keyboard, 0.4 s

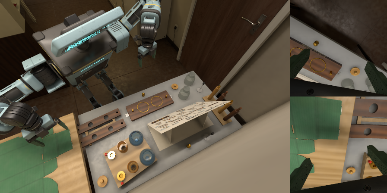R -445 659 172, 12 99 -12, 72 0 69, 110. L 15 627 655, 0 100 0, 72 0 69, 110. Base. Camera 1604, 0 86 52, 100 0 0

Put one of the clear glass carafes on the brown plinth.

L> d22 r7 w10 k2 q2 l1
